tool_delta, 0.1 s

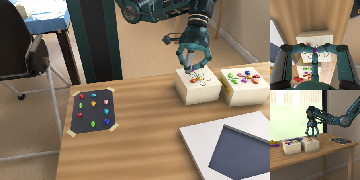R 173 431 610, -1 100 -4, 41 4 91, 13, tips 0 -15 136, 12 7 136, -13 7 136. Base. Camera 1299, -3 64 76, 100 5 0

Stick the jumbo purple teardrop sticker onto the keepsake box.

R489511503500500497487t500505497i493498496m506497496 B500500500
